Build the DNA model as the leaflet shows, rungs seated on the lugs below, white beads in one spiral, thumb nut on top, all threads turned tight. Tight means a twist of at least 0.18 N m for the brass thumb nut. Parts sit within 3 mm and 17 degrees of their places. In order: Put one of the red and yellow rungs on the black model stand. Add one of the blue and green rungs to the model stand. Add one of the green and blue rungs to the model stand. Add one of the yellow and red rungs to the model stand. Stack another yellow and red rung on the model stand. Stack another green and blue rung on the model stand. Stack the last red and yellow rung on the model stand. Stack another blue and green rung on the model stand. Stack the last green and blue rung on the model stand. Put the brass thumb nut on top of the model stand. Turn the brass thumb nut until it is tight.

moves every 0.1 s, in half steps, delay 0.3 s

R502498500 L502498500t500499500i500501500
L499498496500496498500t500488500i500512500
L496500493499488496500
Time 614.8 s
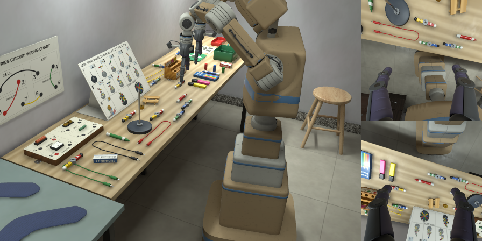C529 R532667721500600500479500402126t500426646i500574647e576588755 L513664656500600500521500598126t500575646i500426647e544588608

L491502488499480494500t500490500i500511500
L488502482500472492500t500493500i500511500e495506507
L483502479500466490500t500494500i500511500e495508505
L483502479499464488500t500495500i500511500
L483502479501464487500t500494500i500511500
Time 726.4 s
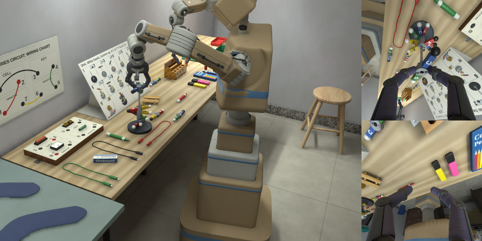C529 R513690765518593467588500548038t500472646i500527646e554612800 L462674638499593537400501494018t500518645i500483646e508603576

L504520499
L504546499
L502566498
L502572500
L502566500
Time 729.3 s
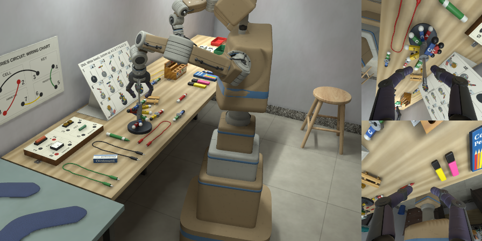C529 R513690765518593467588500548038t500472646i500527646e554612800 L464684639498594535400501493038t500528646i500473647e505608575

L564550564488494501500
L555560551490494500500
L537572539494496499500
L518568527496498499500e480536548
L507552515e487528532
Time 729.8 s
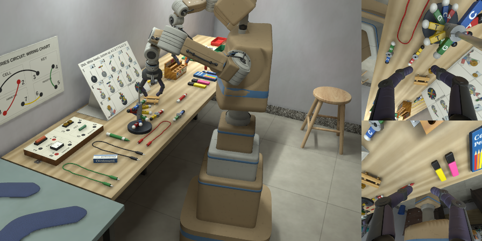C529 R513691765518593467588500548038t500472646i500527646e554612800 L477693659497597523401500487038t500528646i500473647e499607593

L503530503
L502514500
L502506498
hold
hold
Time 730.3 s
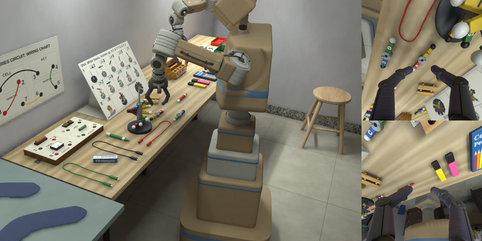C529 R513691766518593467588500548038t500472646i500527646e554612800 L482708665497598519401500485038t500528646i500473647e495614604

hold
hold
hold
L501498496
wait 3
L500516502
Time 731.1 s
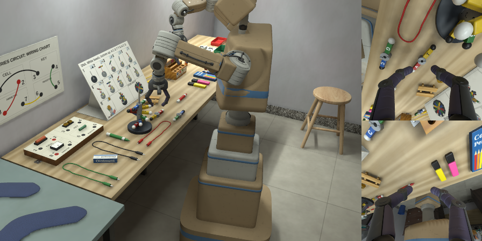C529 R513691766518593467588500548038t500472646i500527646e554612800 L482709665497598519401500485038t500528646i500473647e494614604

L499538506
L498550509
L498550509
L499544506
L501536504
L500520502
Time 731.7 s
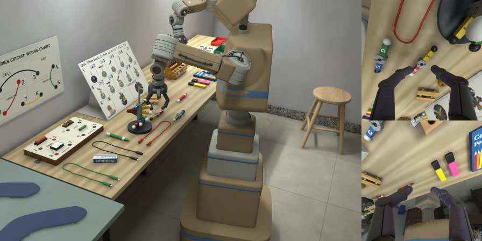C529 R513691766518593467588500548038t500472646i500527646e554612800 L481715666498598519401500485038t500528646i500473647e493619606

hold
L502498500
Lt500493500i500506500
Lt500487500i500512500
L502498498t500487500i500512500
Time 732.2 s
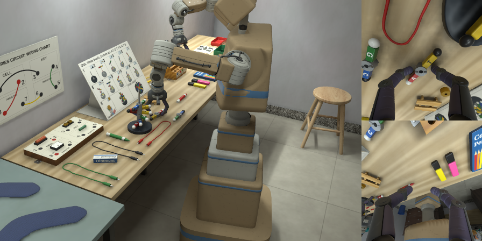C529 R513690766518593467588500548038t500472646i500527646e554612800 L481723668497598519401500485038t500528646i500473647e491625609

Lt500496499i500505499
Lt500490495i500517493
Lt500481490i500529485
Lt500478489i500533483
Lt500477489i500533483
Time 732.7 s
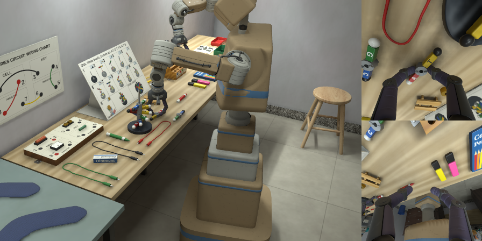C529 R513690766518593467588500548038t500472646i500527646e554612800 L481723668497598519401500485021t500518647i500481647e491625609

hold
hold
L502472498500494500500
L502444498500490500500
L500412498500484500500e516442488
L496394499500480500500e522432489
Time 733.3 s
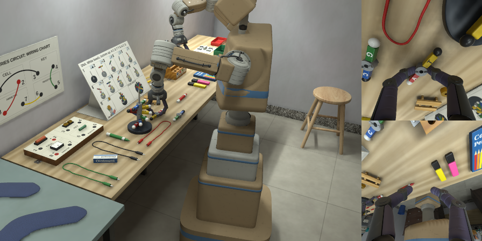C529 R513691766518593467588500548038t500472646i500527646e554612800 L481723668497598519401500485018t500517645i500482646e491625609

L490382500500476500500e525432492
L484382502500476500500e528436496
L476380503502474500500
L474386502502474498500
L467386489500470498500
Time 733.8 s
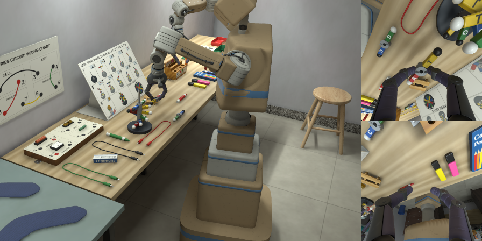C529 R513690766518593467588500548038t500472646i500527646e554612800 L479699668494598518405500468018t500517645i500482646e496611606

L463398471500468500500
L456422442500466500500
L452450416500466500500
L455486401500468500500e507498449
L461506400500472500500
